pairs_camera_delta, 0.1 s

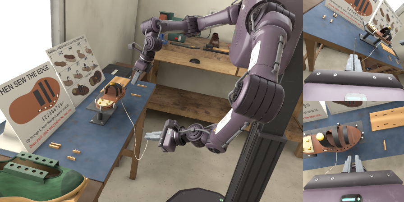R -82 -96 1244, -43 76 49, 29 -39 87, 10. L -11 138 1006, -82 9 57, 30 -77 56, 1. Base. Camera 646, 14 -89 -44

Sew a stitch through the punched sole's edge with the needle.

R: position x=+0 y=+0 z=+0 | L: position x=-6 y=-22 z=+45 rotation rx=-4.5 ry=-3.0 rz=+4.6 grip=-1 | base forward=+0 left=+0 turn_left=+0.0
